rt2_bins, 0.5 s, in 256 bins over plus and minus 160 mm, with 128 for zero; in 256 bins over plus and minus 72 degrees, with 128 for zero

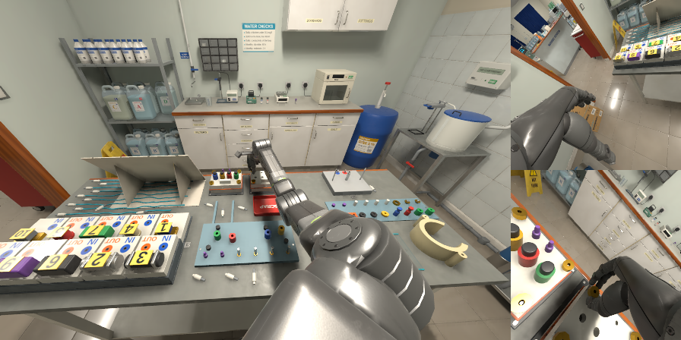R 548 -600 76, -1 -1 -100, 86 -51 -1, 20, tips 15 30 125, 24 65 125, 6 65 125, -9 40 60, -21 39 54. L 260 523 486, 0 0 -100, -100 0 0, 96, tips 15 12 123, 21 -106 124, 4 -106 125, -13 -107 122, -28 -104 102. Base. Head -48 38. Camera 48 -64 640, 53 -59 -61, -75 -67 0

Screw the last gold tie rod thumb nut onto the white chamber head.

0 128 128 128 128 128 111 255 129 138 125 127 125 127 127 125 126 128 128 127 128 128 127 128 128 128 128 128 128 0 128 128 128 128 128 128 128 128 128 128 128 128 128 128 128 128 128 128 128 128
